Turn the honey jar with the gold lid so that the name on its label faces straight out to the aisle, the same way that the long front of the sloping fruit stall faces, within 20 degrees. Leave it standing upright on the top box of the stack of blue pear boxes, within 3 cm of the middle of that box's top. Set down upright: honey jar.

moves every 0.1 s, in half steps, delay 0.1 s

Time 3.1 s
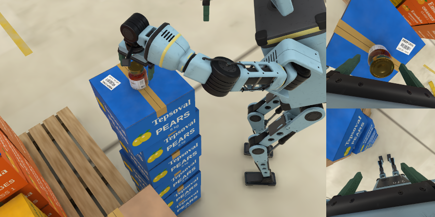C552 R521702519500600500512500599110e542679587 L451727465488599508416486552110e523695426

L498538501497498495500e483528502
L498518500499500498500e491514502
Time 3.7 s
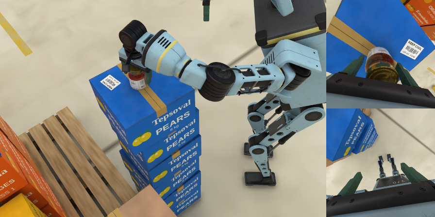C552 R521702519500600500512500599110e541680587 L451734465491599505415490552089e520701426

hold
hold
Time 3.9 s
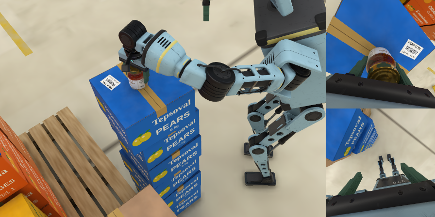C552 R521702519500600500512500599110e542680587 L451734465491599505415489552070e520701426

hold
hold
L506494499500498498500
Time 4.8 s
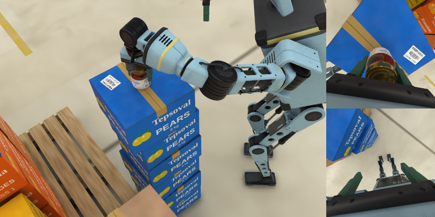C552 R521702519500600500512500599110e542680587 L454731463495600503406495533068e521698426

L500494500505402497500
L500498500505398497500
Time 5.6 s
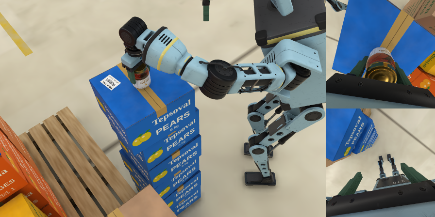C552 R521702519500600500512500599110e542679587 L454730463496600503436499423068e521698426

hold
L500498502
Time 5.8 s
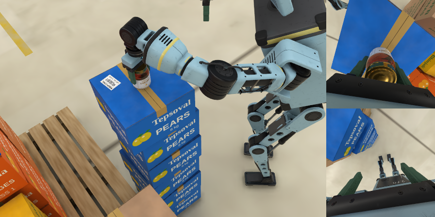C552 R521702519500600500512500599110e542679587 L454730463495600503437499422067e521698426

L500508500
L502516500
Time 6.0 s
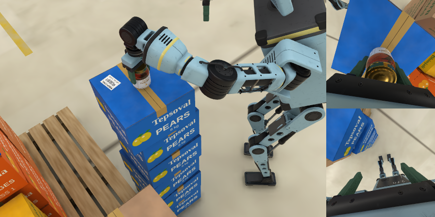C552 R521702519500600500512500599110e542679587 L454730463496600503437499422067e521698426

L502514500
L500512500500500500520
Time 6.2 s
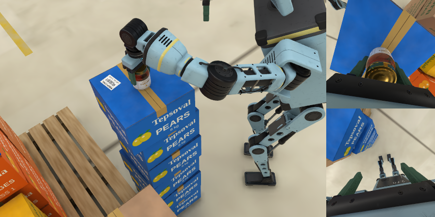C552 R521702519500600500512500599110e542680587 L454732463495600503437499422067e521699425

hold
L500508498
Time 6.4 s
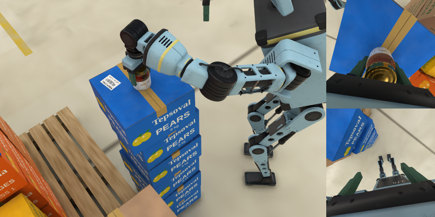C552 R521702519500600500512500599110e542679587 L454733463495600503437499422068e521699425

hold
L500496500500500500522
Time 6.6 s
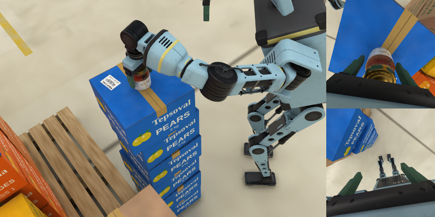C552 R521702519500600500512501599110e541680587 L454734463495600503437499422087e521700424

L502474500501500502500
L504448499503500505500
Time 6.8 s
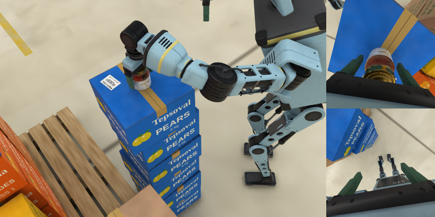C552 R521702519500600500512500599110e541680587 L454734463495600503437499422102e521699425

L509422496504500507500
L516406494506500510500e518466500
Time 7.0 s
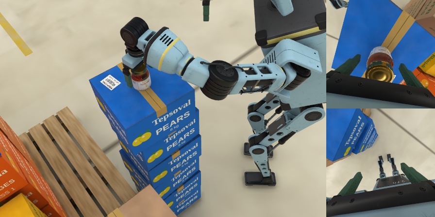C552 R521702519500600500512500599110e541680587 L455728463494600504437499422109e522697425

L529406490506500510500
L547416484504500507500e536458478
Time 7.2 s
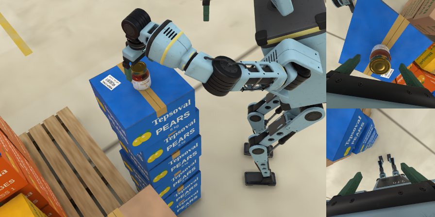C552 R521702519500600500512501599110e542680587 L456718462490599506437499422109e524693425

L569436477e551462457
L587458473e561470441
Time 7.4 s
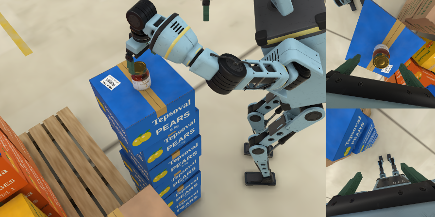C552 R521702519500600500512501599110e541680587 L461709461487599508437498422109e528689423

L595478471e567478434
L597488472e569484434
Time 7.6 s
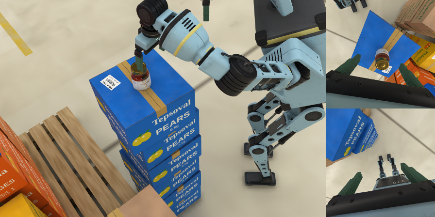C552 R521702519500600499512501599110e541680587 L470704458487599508437498422109e535685416

L586498475499500498500e564488447
L568500481e551492461
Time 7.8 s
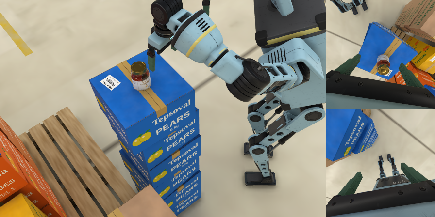C552 R521702519500600500512501599110e541680587 L480703455486599508437498422109e542684409

L537502490
L511500496
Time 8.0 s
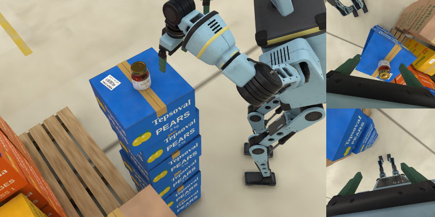C552 R521702519500600500512500599110e541680587 L488702453487599508437498422109e548683404

L500502500
hold
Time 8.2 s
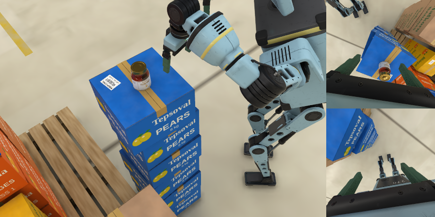C552 R521702519500600500512500599110e541679587 L490702452487599508437498422109e549683403

hold
hold
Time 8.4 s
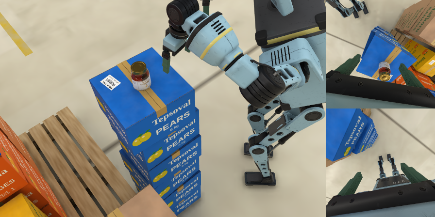C552 R521702519500600500512500599110e541680587 L489702452487599508437498422109e549683403

L500500500
hold
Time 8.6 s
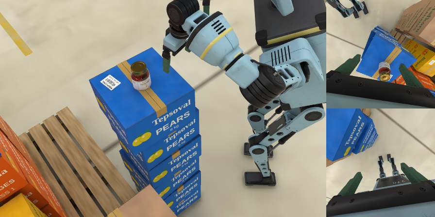C552 R521702519500600500512500599110e542679587 L490702452487599508437498422109e549683404

hold
hold
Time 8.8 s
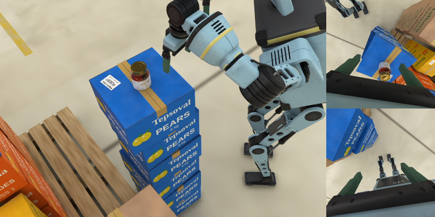C552 R521702519500600500512500599110e542679587 L489702452487599508437498422109e549683404

hold
hold
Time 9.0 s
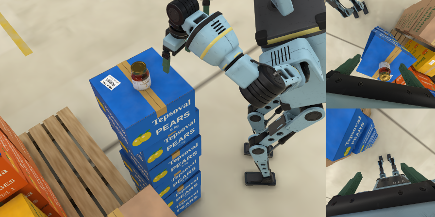C552 R521702519500600500512500599110e542679587 L489702452487599508437498422109e549683404

hold
hold
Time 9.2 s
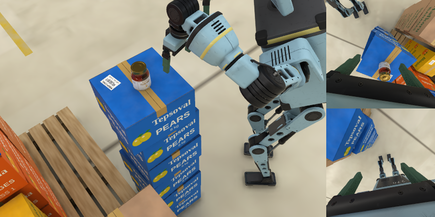C552 R521702519500600500512500599110e542679587 L489702452487599508437498422109e549683404

done
